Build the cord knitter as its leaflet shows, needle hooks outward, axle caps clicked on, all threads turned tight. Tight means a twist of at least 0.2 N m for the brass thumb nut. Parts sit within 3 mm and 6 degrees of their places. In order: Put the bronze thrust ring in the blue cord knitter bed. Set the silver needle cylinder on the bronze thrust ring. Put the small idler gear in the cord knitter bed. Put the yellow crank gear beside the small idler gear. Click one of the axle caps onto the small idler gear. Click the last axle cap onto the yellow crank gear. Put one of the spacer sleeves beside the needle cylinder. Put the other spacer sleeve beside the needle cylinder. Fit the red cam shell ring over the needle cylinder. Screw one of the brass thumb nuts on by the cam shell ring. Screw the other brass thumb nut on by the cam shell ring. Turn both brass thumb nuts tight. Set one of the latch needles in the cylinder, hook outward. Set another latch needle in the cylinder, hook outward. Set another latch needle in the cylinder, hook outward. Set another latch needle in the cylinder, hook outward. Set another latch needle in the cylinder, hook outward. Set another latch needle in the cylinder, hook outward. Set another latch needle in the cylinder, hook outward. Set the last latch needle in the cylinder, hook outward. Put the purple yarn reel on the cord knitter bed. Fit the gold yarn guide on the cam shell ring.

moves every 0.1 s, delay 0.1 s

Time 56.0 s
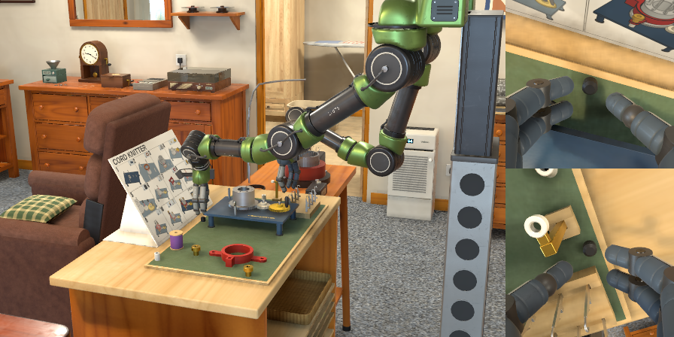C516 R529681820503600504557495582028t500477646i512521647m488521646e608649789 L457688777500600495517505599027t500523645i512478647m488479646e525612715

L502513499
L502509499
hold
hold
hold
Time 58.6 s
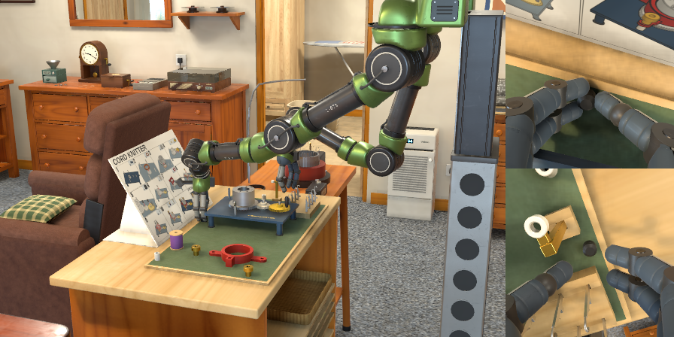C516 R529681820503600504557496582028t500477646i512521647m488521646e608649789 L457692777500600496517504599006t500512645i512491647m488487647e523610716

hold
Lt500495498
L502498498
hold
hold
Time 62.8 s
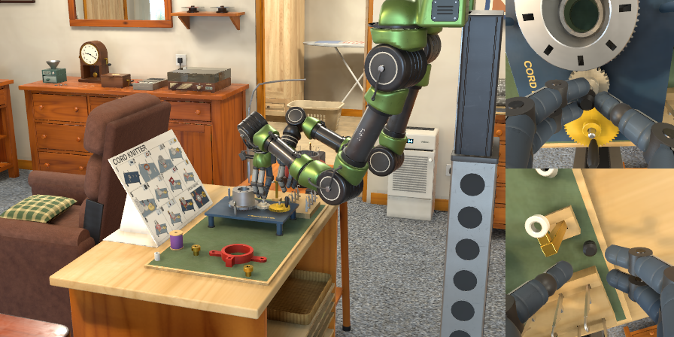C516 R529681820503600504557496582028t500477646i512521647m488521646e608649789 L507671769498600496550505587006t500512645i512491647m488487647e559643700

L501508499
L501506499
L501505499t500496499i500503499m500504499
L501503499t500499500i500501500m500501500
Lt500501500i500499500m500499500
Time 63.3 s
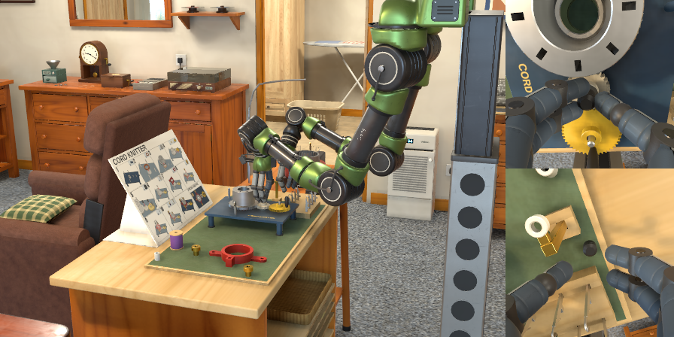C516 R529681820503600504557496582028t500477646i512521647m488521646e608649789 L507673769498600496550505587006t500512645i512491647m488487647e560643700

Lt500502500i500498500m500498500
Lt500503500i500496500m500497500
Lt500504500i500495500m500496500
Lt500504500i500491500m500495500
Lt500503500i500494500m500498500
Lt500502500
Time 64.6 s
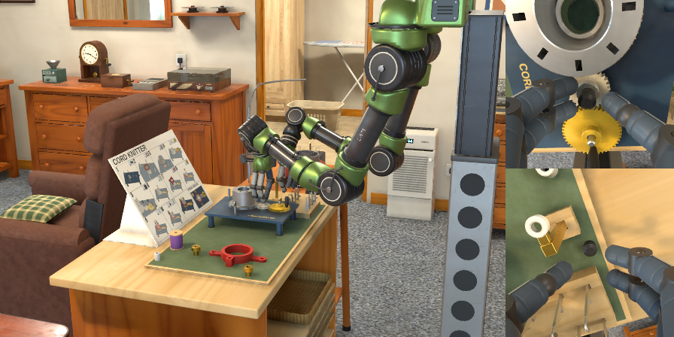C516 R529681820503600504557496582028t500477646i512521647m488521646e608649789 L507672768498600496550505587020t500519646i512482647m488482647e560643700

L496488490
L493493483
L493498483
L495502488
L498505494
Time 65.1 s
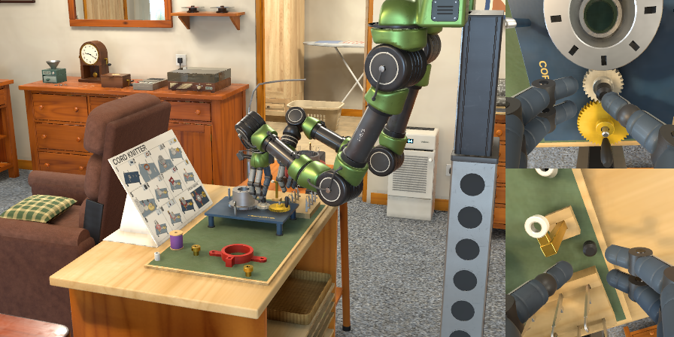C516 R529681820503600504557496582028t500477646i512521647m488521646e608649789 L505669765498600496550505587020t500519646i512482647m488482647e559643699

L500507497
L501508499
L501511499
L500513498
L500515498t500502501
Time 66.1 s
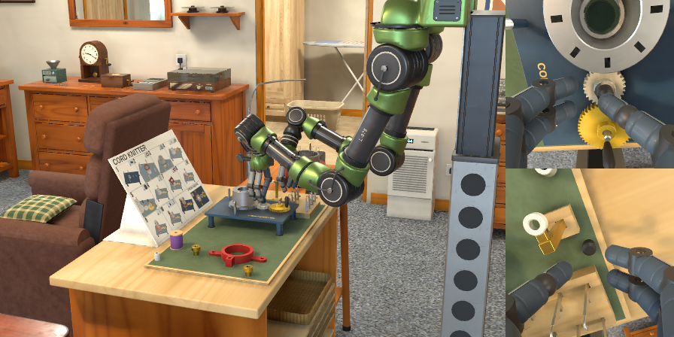C516 R529681820502600504557496582028t500477646i512521647m488521646e608649789 L504671764498600498550503587017t500516644i512482647m488482647e559643698

L501495499t500507504
L505495507t500506503
L510496516
L510502516
L508507511t500497498
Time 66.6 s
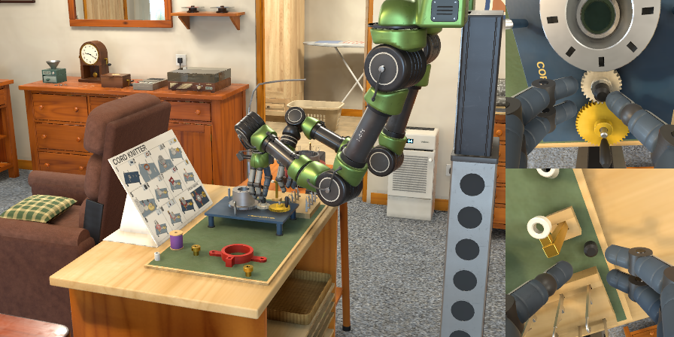C516 R528681820503600504557495582028t500477646i512521647m488521646e608649789 L506669767498600496550504587025t500524648i512482647m488482647e559643700

L504512504t500496498
L502514500
L500511499t500498499
hold
hold
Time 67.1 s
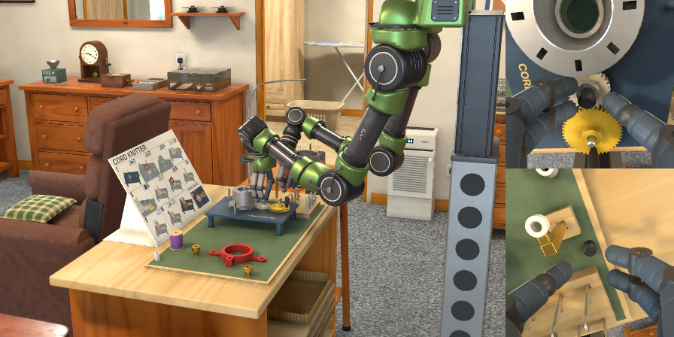C516 R529681820503600504557495582028t500477646i512521647m488521646e608649789 L507674768498600496550504587020t500519646i512482647m488482647e560643700

Lt500495500i500505500m500505500
Lt500495500i500506500m500506500
Lt500495500i500506500m500506500
Lt500495500i500506500m500506500
Lt500495500i500506500m500501500
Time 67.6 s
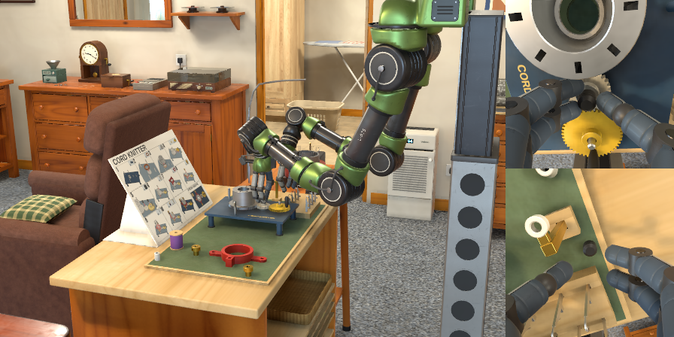C516 R529681820503600504557496582028t500477646i512521647m488521646e608649789 L507674768498600496550504587010t500514646i512487647m488486647e560643700

Lt500500499i500506499m500500499
Lt500498499i500502499m500504499
L501500499t500495498i500502499m500507498
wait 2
L501498499i500502499
L501496499m500505498
hold
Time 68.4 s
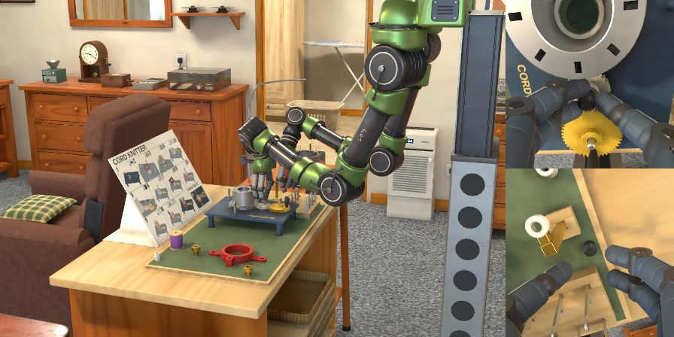C516 R529681820503600504557496582028t500477646i512521647m488521646e608649789 L507674768498600496550504587006t500513646i512492647m488487647e560643700

hold
hold
R501506498 L501490499t500497499i500501500m500504499
R501513498 L501482499t500499500m500501500
R501521498 L500464499t500501500i500499500m500499500
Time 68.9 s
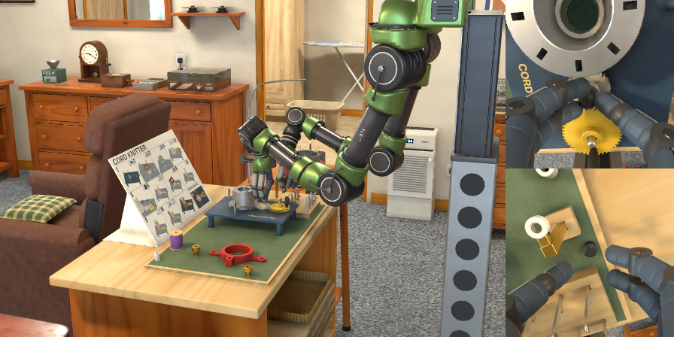C516 R529682820503600504557496582028t500477646i512521647m488521646e608649789 L507673768498600496550504587006t500513646i512492647m488487648e560643700

R501523499 L499451498t500504500i500495500m500496500
R501523499 L495447495500499500500t500507500i500490500m500493500
R501519499 L491451490500497500500t500502500i500495500m500498499
R501514499 L486463484503496503500t500507500i500490500m500493499
R501509499t500505500i500496500m500497500 L480476477506494506500
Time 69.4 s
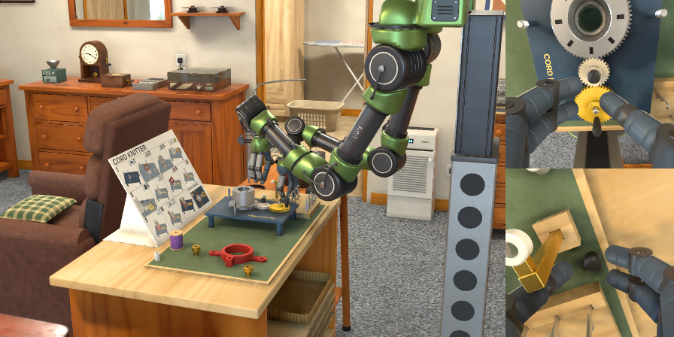C516 R529691820503600504557496582028t500477646i512521647m488521646e610649788 L504654766497600497548504588017t500518646i512484647m488483647e554640703

Ri500495500m500496500 L469491468505491505500
Rt500505500i500495500m500496500 L457504457501488502500
Rt500505500i500495500m500496500 L445514449497486498500
Rt500505500i500495500m500496500 L438520444495484495500
Rt500505500i500495500m500496500 L435523441495483495500
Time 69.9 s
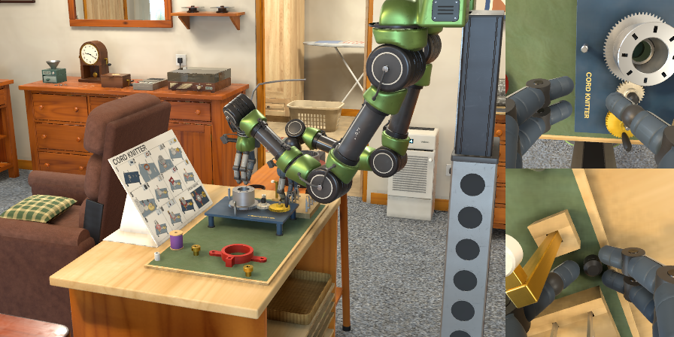C516 R529692820503600504557496582014t500484646i512515647m488516646e610649787 L487655751496600498534504594028t500523646i512478647m488478646e549639697

Rt500506500i500495500m500496500 L435524440497483497500
Rt500506500i500495500m500496500 L436524439498483499500
Rt500501500i500499500m500496501 L436524438499483500500
Rt500503499i500498499m500499500 L436524438499483501500
Rt500506497i500495498m500497498 L436525439499482501500
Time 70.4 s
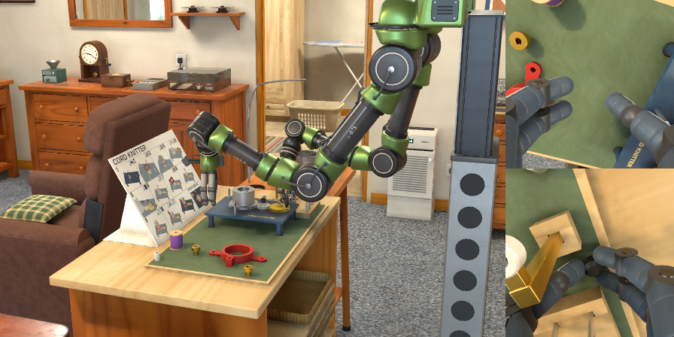C516 R529692820503600504557496582008t500487646i512512647m488513647e610649787 L462665728500600495512505599028t500523646i512478647m488478646e538635689

Rt500507497m500497498 L435525439499482501500
Rt500507497i500494498m500496498 L436524439499483501500
L438523441499484501500
L443522446499485501500
Rt500506498 L457522459499488501500
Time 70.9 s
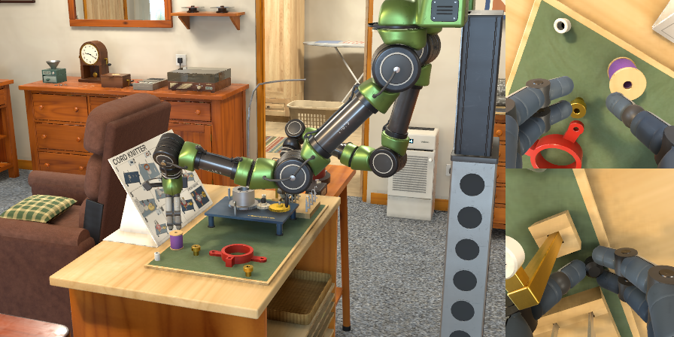C516 R529692820503600504557495582006t500489645i512511647m488513646e610649787 L437674706502600494490506599028t500523646i512478647m488478646e524625681

L472522473499492501500
L486517486
hold
hold
hold
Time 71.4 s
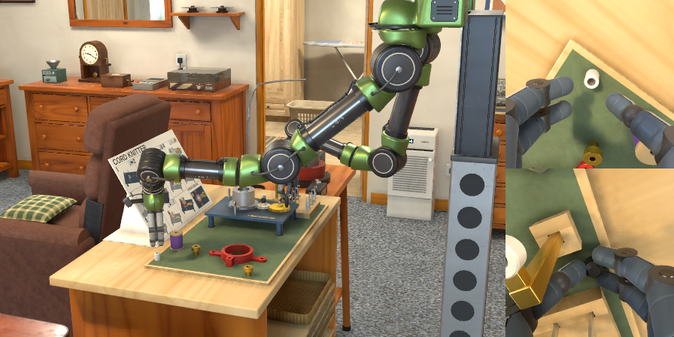C516 R529692820503600504557495582006t500489645i512511647m488513646e610649787 L430680699502600493483507598028t500523646i512478647m488478646e518619679

hold
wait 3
R501500501 L502498501
hold
hold
hold
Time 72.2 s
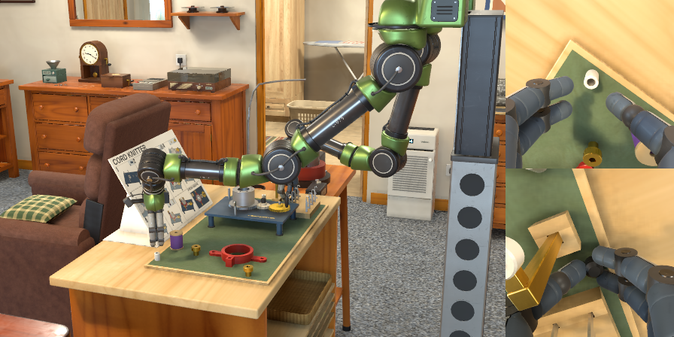C516 R529692820503600504557495582006t500489645i512511647m488513646e610649787 L430680699502600493483507598028t500523646i512478647m488478646e518619679

R501488500
R501474498
R499456489500498500500
R497445477500496500500
R494447457500493500500
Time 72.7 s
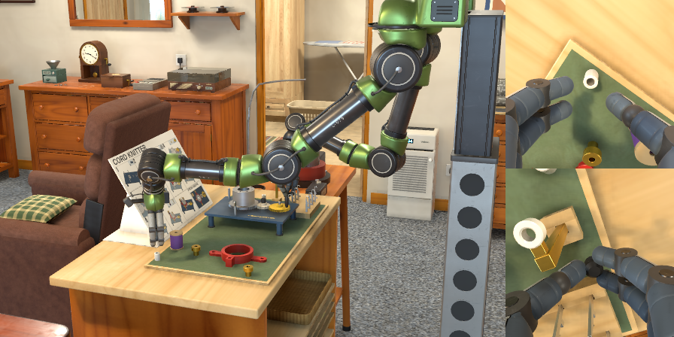C516 R528684819502600504556495582006t500489645i512511647m488513646e609649788 L430680699502600493483507598028t500523646i512478647m488478646e518619679

R492456440500490500500
R490468426499487500500
R489477420499486500500
R488482417499486500500
R488484417499486500500
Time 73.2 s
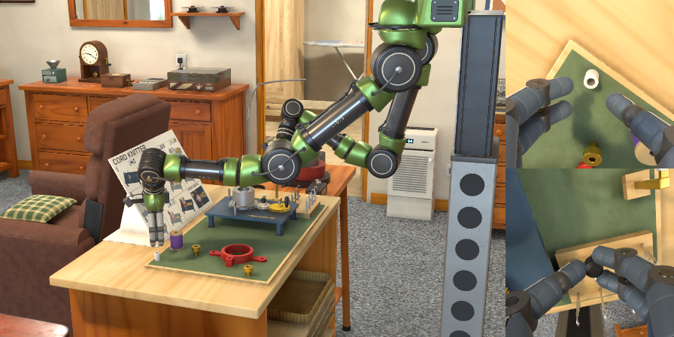C516 R524669792502600504542495590006t500489645i512511647m488513646e606649783 L430680699502600493483507598028t500523646i512478647m488478646e518619679

R488485418499486500500
R489488423499486500500
R492499440499489500500
R496511459
R498514479
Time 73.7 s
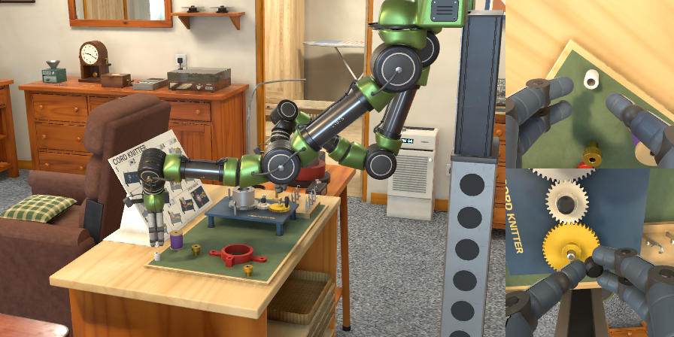C516 R519666765502600505527495596006t500489645i512511647m488513646e601648778 L430680699502600493483507598028t500523646i512478647m488478646e518619679

L502499501
R501504498500499501500
hold
hold
hold
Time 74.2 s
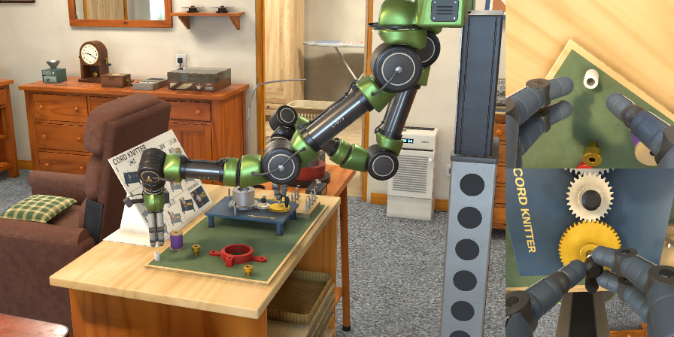C516 R519669762501600504526495597006t500489645i512511647m488513646e602648777 L430680699502600493483507598028t500523646i512478647m488478646e518620679

R501502500
R501505499
R501507499
R501508500
R501508500
R501508501
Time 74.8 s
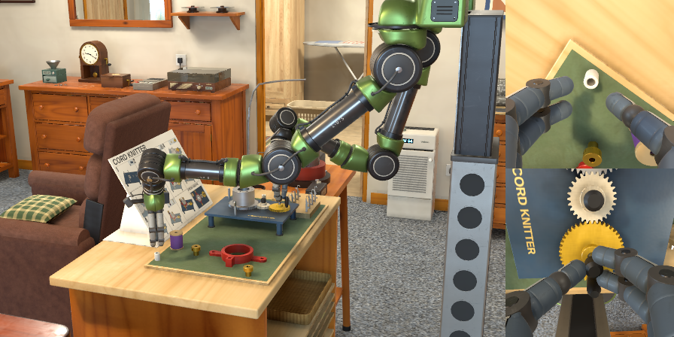C516 R519671762501600504526495597006t500489645i512511647m488513646e603648777 L430680699502600493483507598028t500523646i512478647m488478646e518620679

R501507501
R501505501t500504499i500496499
Rt500501500i500498500m500499500
R501501500t500499500i500501500m500501500
Rt500498500i500502500m500502500
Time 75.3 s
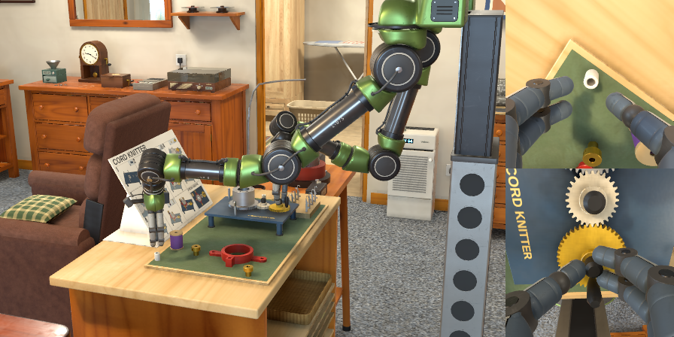C516 R519673762501600504526495597007t500488646i512511647m488513646e603649777 L430680699502600493483507598028t500523646i512478647m488478646e518620679

Rt500497500i500504500m500504500
Rt500496500i500505500m500505500
Rt500495499i500506499m500506500
Ri500504499m500502500
Rt500497500
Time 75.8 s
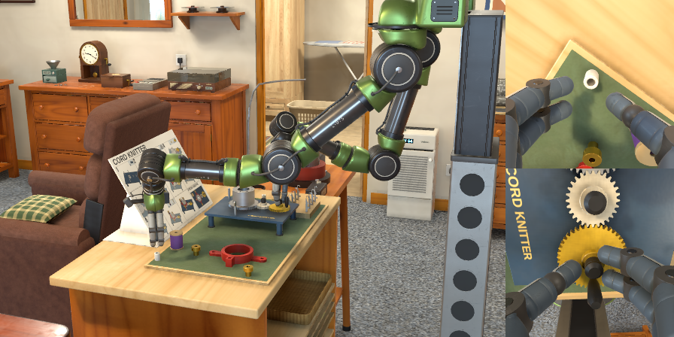C516 R519674762501600505526495597017t500484646i512516647m488518646e603649777 L430681699502600493483507598028t500523646i512478647m488478646e518620679

Rm500499500
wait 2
R501495501
R501490501
R501486501
R502485502
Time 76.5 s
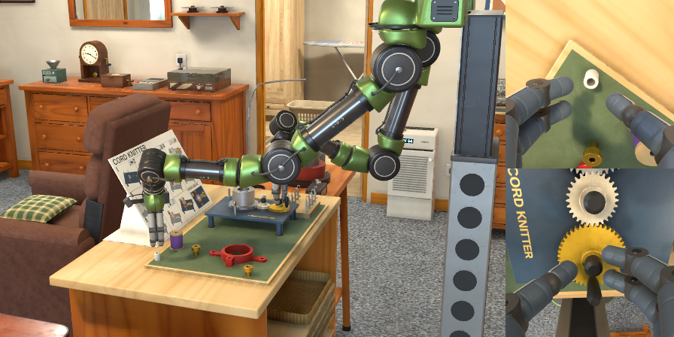C516 R519672762501600504526495597021t500481646i512518646m488518646e603649777 L430681699502600493483507598028t500523646i512478647m488478646e518620679

R504489510
R507494518
R507499519
R505503513
R503505506
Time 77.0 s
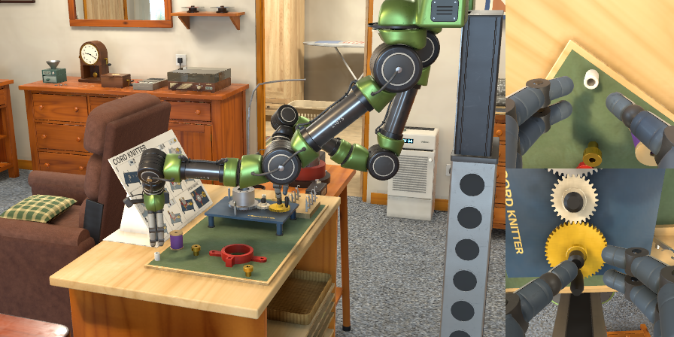C516 R520669767501600504526496597021t500481646i512519646m488518646e603648778 L430681699502600493483507598028t500523646i512478647m488478646e518620679

R502507502
R501508501
R501511501
R501514501
R502515502
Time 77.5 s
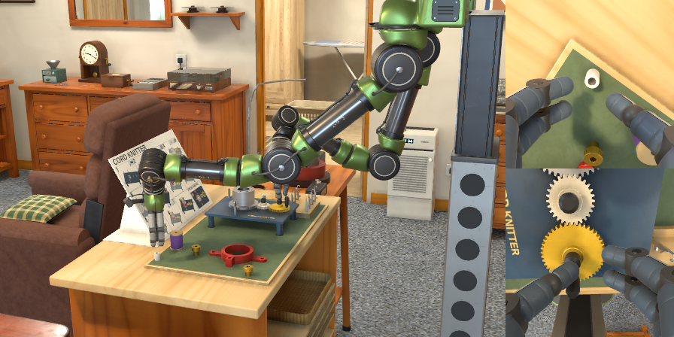C516 R520670767500600504525497597019t500483644i512519646m488518646e604649778 L430680699502600493483507598028t500523646i512478647m488478646e518619679

R502515503t500497502
Rt500496503
R502508504t500495503
R502503504t500494504
R502498504t500494504
R501494501t500494504
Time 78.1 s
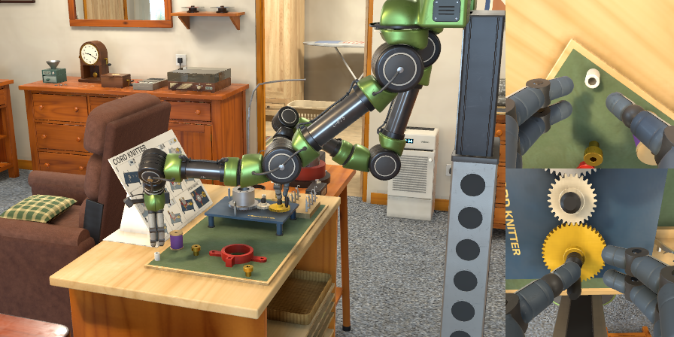C516 R520670767500600503525497597019t500483644i512519646m488518646e603649778 L430681699502600493483507598028t500523646i512478647m488478646e518619679

R499495491t500495503
R496497481t500496502
R497502481t500499500
R498507487500500500500t500502498
R500512495t500503498
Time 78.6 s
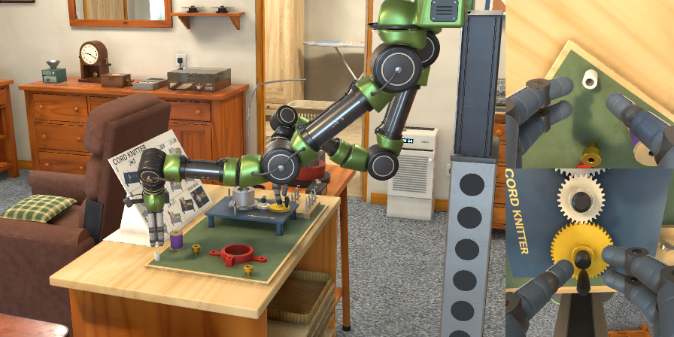C516 R519670763501600504526495597024t500478648i512519646m488518646e602648777 L430680699502600493483507598028t500523646i512478647m488478646e518620679

R501514499
R501511501
hold
hold
Rt500505499i500497500m500496500
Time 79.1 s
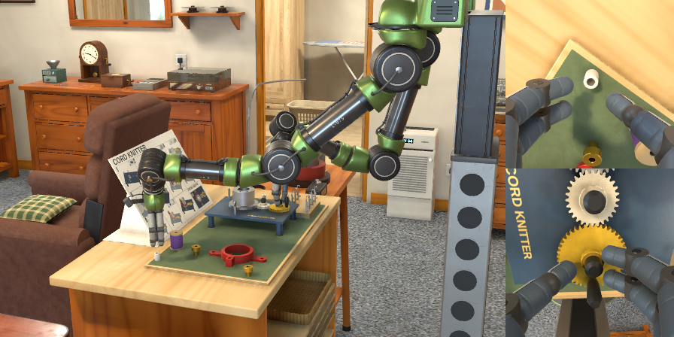C516 R519674762501600504526496597021t500480646i512519646m488518646e603649777 L430680699502600493483507598028t500523646i512478647m488478646e518620679

Rt500506499i500496500m500495500
Ri500496500m500495500
Rt500504500i500496500m500495500
Rt500504500i500496500m500495500
Rt500504501i500496501m500500499
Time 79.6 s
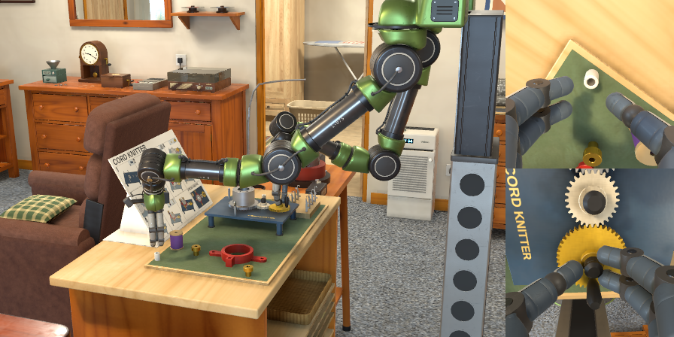C516 R519674762501600504526496597010t500487645i512514646m488513647e604649777 L430680699502600493483507598028t500523646i512478647m488478646e518620679

Rt500499500i500496500m500501499
Ri500495500
Rt500502499i500498499m500499500
Rt500506498i500497498m500497499
hold
Rt500504499
Ri500497499
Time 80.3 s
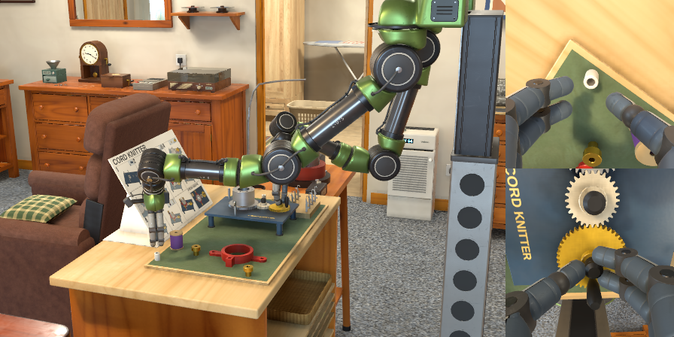C516 R519674762501600504526496597007t500488645i512511646m488514646e604649777 L430680699502600493483507598028t500523646i512478647m488478646e518620679

hold
Rm500497499
hold
hold
R501498500
R501496500
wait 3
R502491500t500503499i500498499m500498499 L501506500
R501484502t500501500i500499500m500499500 L500513500
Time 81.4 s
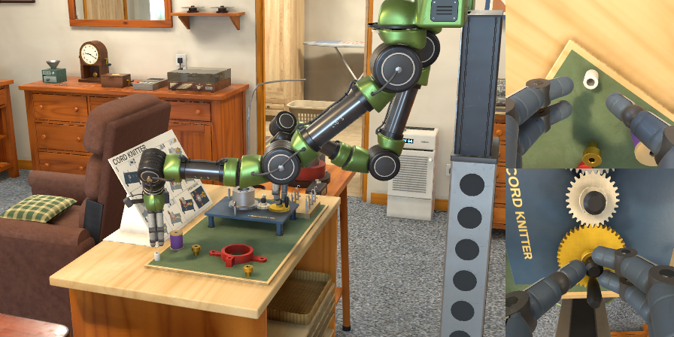C516 R519673762501600504526496597007t500488645i512511646m488514646e603649777 L430681699502600493483507598028t500523646i512478647m488478646e518620679

R499478513500504500500t500499500i500501500m500501500 L500520500
R496478528500508500500t500494500i500505500m500505500 L500523500
R492479548501513500500t500488500i500512500m500511500 L501522501
R489480564501517500500m500507500 L501518501
R487480575501520499500 L502513501
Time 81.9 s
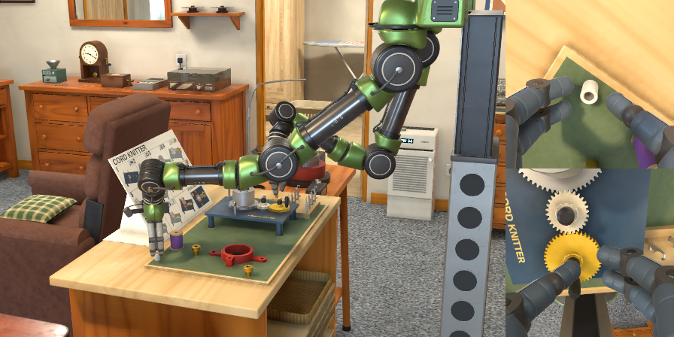C516 R517666771501600504534496594020t500481645i512517646m488520646e600648779 L429688699502600493483507598028t500523646i512478647m488478646e517618679

R487481580501522499500 L502508501t500495500i500504500m500504500
R486481581501522499500 L502504500t500494500i500505500m500505500
R486482582501522500500 Lt500494500i500505500
R486483582501522500500 Lt500494500i500505500m500505500
R486489580502522500500 Lt500494500i500505500m500505500
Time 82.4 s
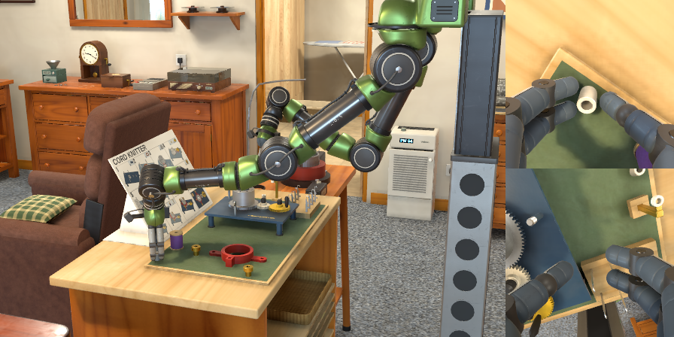C516 R511659801504600504559495581027t500477645i512522646m488521646e593644788 L429692699502600493483507598017t500517646i512483647m488482646e516617679

R488509572502520499500 Lt500494500i500505500m500505500
R490531559502516499500 Lt500494500i500505500m500505500
R494551539501511500500 Lt500499500i500505500m500500499
R498560521 Lt500498499i500501499m500501499
R500555508 Lt500495498i500503499m500504499
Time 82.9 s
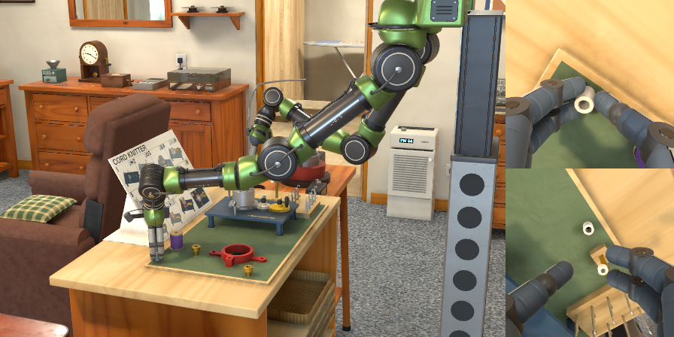C516 R507669826506600504576493565028t500477645i512522646m488521646e589641797 L429691699502600493483507598008t500512646i512488647m488485646e516617679

R501544501 Lt500493497i500503498m500505499
R501526500 Lt500494498i500503499
R502514499 Lt500495498
hold
hold
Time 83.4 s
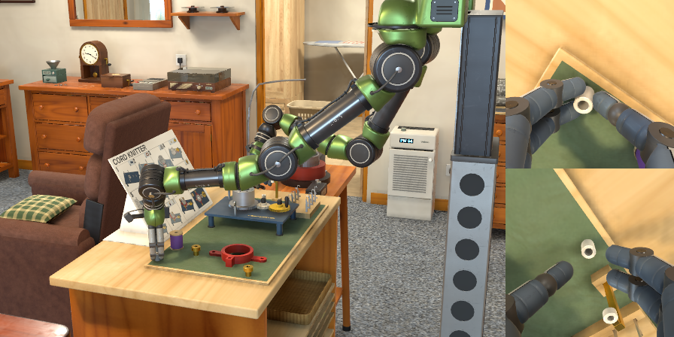C516 R507680826505600504576493564028t500477645i512522646m488521646e592643796 L429692699502600493483507598006t500510646i512488647m488486647e516617679

hold
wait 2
L502488500
L503477502500499500500
L509461508500498500500
R501499500 L517452516500496500500
